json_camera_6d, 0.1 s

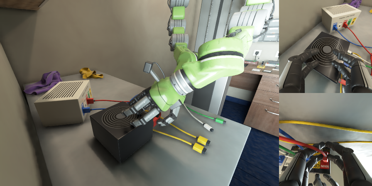R 69 104 469, -49 87 -7, 71 35 -61, 0, tips 18 -8 146, 18 8 147, -18 10 143, -18 -12 144. L -19 56 381, -73 49 47, 29 -40 87, 36, tips 19 26 146, 18 -26 147, -18 -26 147, -18 26 147. Base. Camera 325, -2 -91 -41
{"right": {"position": [0.069, 0.104, 0.469], "rotation": [0.508, 0.349, 0.787, 0.711, 0.347, -0.612], "gripper": 0.000, "thumb": [0.018, -0.008, 0.146], "index": [0.018, 0.008, 0.147], "middle": [-0.018, 0.010, 0.143], "ring": [-0.018, -0.012, 0.144]}, "left": {"position": [-0.019, 0.056, 0.381], "rotation": [-0.618, -0.773, -0.146, 0.292, -0.398, 0.869], "gripper": 0.036, "thumb": [0.019, 0.026, 0.146], "index": [0.018, -0.026, 0.147], "middle": [-0.018, -0.026, 0.147], "ring": [-0.018, 0.026, 0.147]}, "base": [0.000, 0.000, 0.000]}

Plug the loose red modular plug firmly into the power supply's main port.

{"right": {"position": [0.066, 0.106, 0.466], "rotation": [0.509, 0.347, 0.788, 0.711, 0.347, -0.612], "gripper": 0.000, "thumb": [0.018, -0.008, 0.146], "index": [0.018, 0.008, 0.147], "middle": [-0.018, -0.005, 0.135], "ring": [-0.018, 0.005, 0.136]}, "left": {"position": [-0.018, 0.070, 0.389], "rotation": [-0.625, -0.768, -0.142, 0.294, -0.400, 0.868], "gripper": 0.036, "thumb": [0.019, 0.027, 0.146], "index": [0.018, -0.027, 0.147], "middle": [-0.018, -0.034, 0.149], "ring": [-0.018, 0.024, 0.148]}, "base": [0.000, 0.000, 0.000]}
